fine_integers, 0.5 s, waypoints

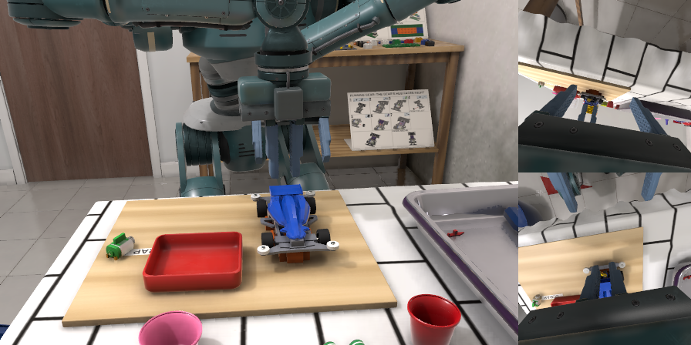R 458 -68 70, 0 0 -100, 14 99 0, 17. L 357 -23 50, 76 -19 -62, 22 97 -2, 96. Base. Camera 982 -233 283, -90 22 -37, 25 97 -3
45775,-6816,7017,-2150,-31299,-2,1730,35713,-2281,5018,2421,22363,-1429,9600,0,0,0

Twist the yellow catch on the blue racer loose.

45706,-6880,6044,-1775,-31250,-105,1665,35716,-2288,5016,2424,22364,-1429,9600,-5,-4,0
